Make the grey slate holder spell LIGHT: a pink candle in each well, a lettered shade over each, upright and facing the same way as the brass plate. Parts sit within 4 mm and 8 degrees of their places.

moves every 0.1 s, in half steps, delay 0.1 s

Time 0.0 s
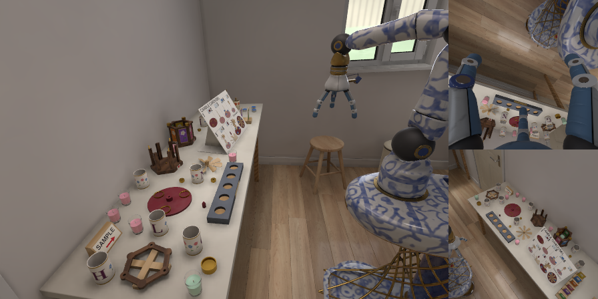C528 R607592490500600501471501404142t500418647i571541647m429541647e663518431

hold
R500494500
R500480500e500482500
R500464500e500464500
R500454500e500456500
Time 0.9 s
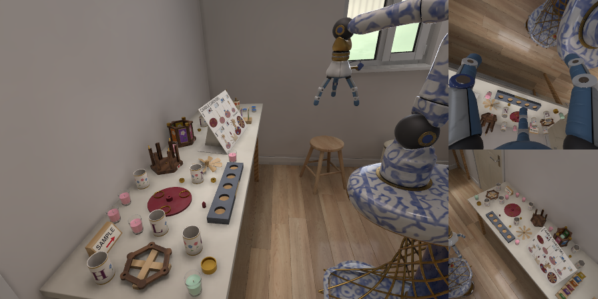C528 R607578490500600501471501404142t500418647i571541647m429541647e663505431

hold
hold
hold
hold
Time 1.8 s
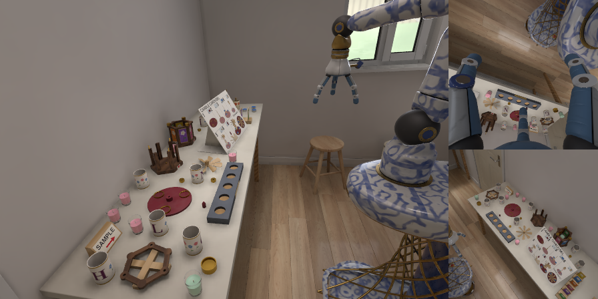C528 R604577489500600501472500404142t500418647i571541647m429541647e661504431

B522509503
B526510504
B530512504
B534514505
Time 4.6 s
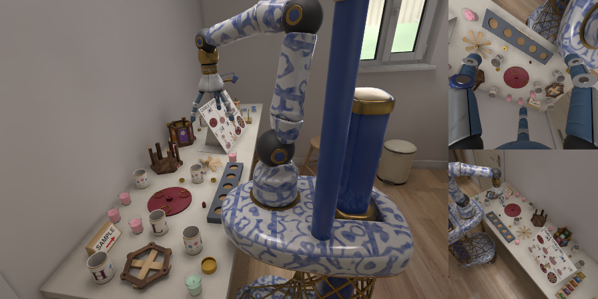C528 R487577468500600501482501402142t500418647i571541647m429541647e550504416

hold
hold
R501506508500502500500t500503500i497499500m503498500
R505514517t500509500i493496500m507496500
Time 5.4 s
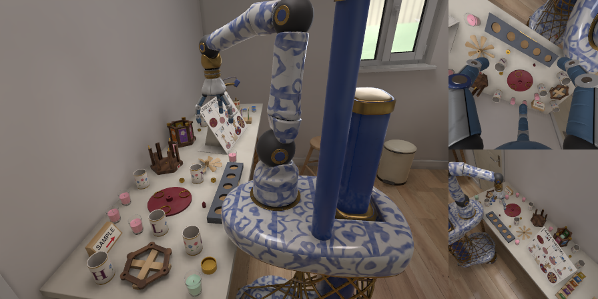C528 R490585478500600500477500403119t500432647i559534647m441534647e539502416

R513556577500512500500t500505500i491495500m509495500
R514560581500512502500t500505500i491495500m509495500
R516562582502512502500t500507500i491495500m509495500
R518562584502512502500t500508500i491494500m509494500
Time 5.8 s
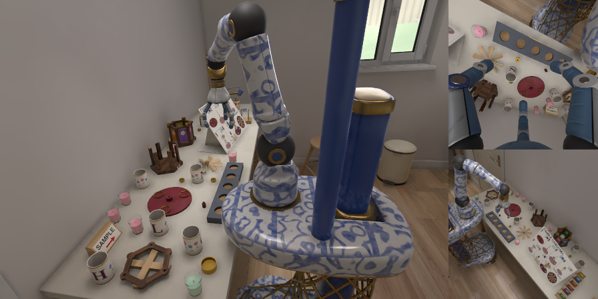C528 R493598495500600500468500405098t500439647i548528647m452528647e510506421

R518562584502512502500t500508500i490494500m510494500
R518562584502514500500t500508500i492495500m508495500
R516562582500514500500t500508500i496498500m504498500
R516562581500512502500t500508500i497499500m503499500
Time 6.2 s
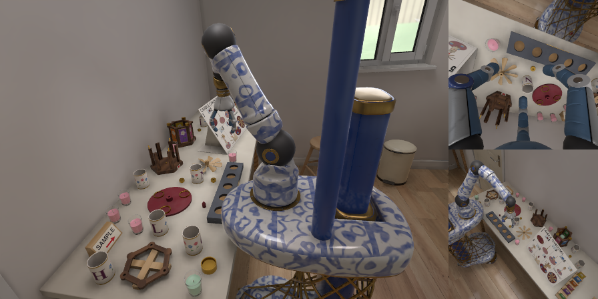C528 R498611513501600499459500409077t500449647i539522647m461522647e495517439

R518562582502512502500t500500499
R516560581502512502500t500505499i490494498m510494498
R515560579502512502500t500502500i499499500m501499500e488564575
R514560573502512502500t500505500i501500500m499500500
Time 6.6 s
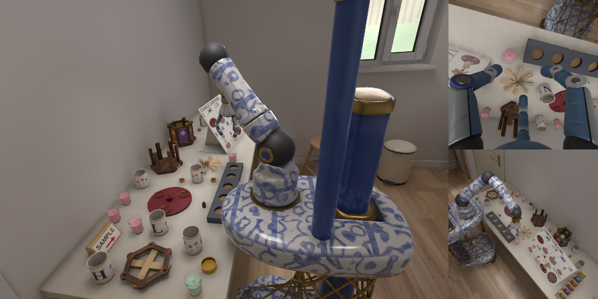C528 R502624531500600499451500413065t500454646i533519646m467519646e492530457

R510556557502510502500t500503500
R507550539502506502500
R504542522502504502500
R500534512
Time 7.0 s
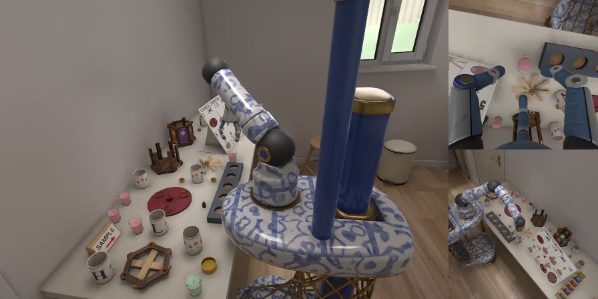C528 R504636540500600500446500416068t500457646i536521647m464521647e492540467

R501522506500502500500
R500516502
hold
hold
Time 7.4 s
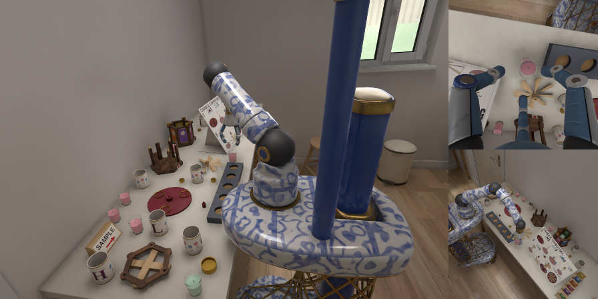C528 R504639541500600499446500416068t500457646i536521647m464521647e492543468

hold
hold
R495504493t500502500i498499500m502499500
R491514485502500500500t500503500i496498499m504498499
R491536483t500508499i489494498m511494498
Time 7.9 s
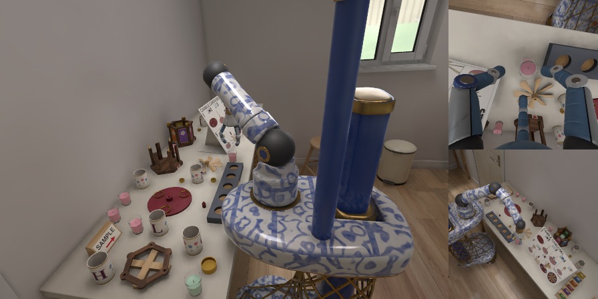C528 R503640540500600500446500416067t500458646i536521647m464521647e491542467

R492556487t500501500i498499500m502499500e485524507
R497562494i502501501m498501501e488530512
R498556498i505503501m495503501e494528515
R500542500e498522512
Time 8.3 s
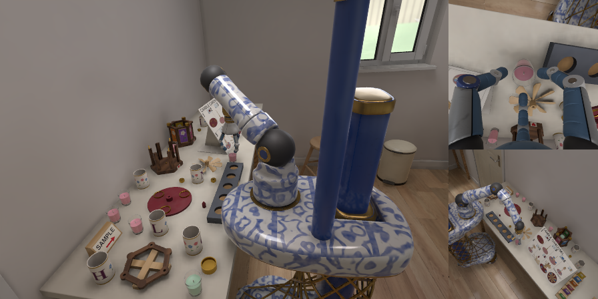C528 R502652538500600500446500416060t500461646i533519647m467519647e489548470

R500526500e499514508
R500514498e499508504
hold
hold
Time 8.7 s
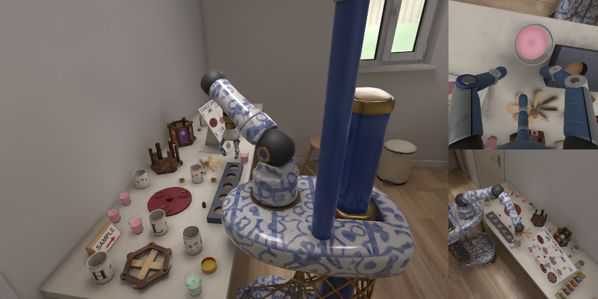C528 R502657538500600500446500416064t500460646i535520647m465520647e489550471

hold
R500490500t500498500i502501500m498501500
R500482500
R500472500t500498500
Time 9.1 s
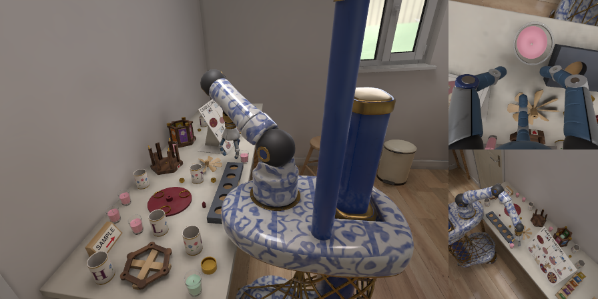C528 R502655538500600501446501416066t500459646i536520647m464520647e489549470

R502466500
R502462500
R500462500
R500470500
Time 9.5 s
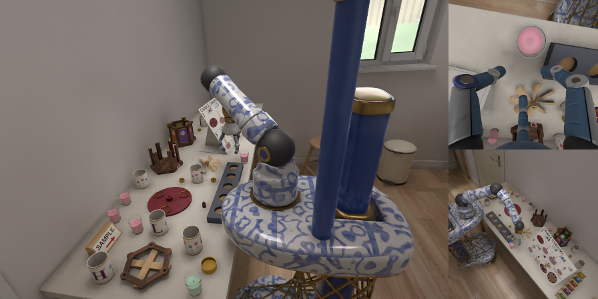C528 R502647538500600501446501416068t500458646i536521647m464521647e490544468

R500480500
R500490500
hold
hold
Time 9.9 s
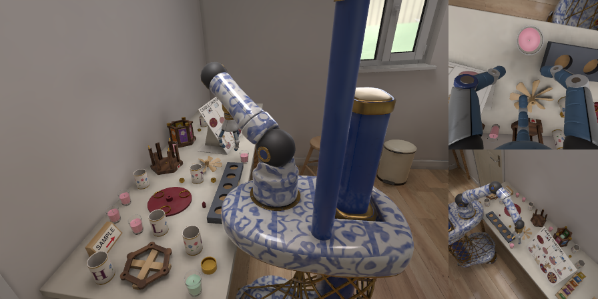C528 R502645538500600501446501416068t500458646i536521647m464521647e490543467

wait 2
R506496499500502500500
R512492498500506500500
R522488496500510500500e502494498
R531488493500514500500e504492497
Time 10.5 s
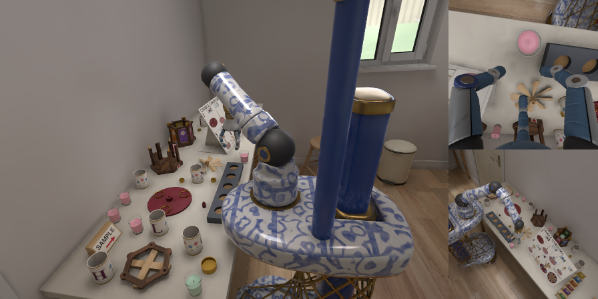C528 R505643537500600501442501418068t500458646i536521647m464521647e491542467

R537490492498520500500e510492498
R543494491498522500500e512492502
R541504491500520500500e511496504
R533512492500516500500e507502507
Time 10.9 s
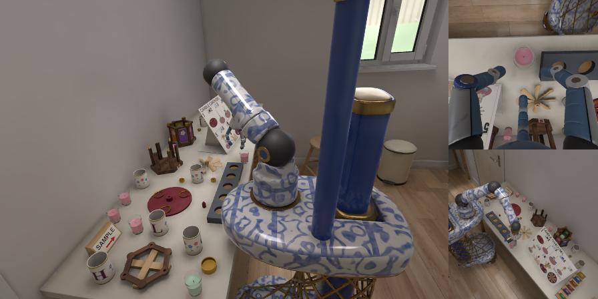C528 R514642535500600500431500428068t500458646i536521647m464521647e493540467

R522516496500510500500
R514518498500506500500
R510516496500504500500
R506512497500504500500
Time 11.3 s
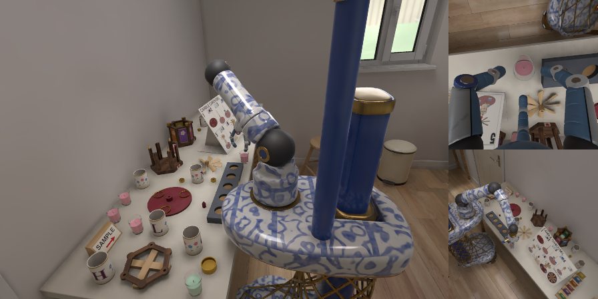C528 R517646534500600500426500432068t500458646i536521647m464521647e494541469

R502506500
hold
hold
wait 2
R500510498t500501500i498499500m502499500
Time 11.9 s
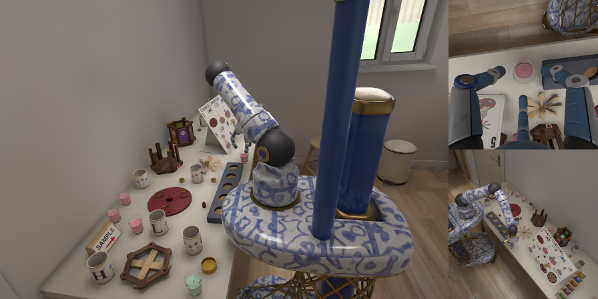C528 R518647534500600500426500433068t500458646i536521647m464521647e494542469

R501522496t500506499i492496498m508496498
R502532498498500498500t500501500i498499500m502499500
R502538498t500506499i492496498m508496498
R500536498t500499501i503501501m497502501
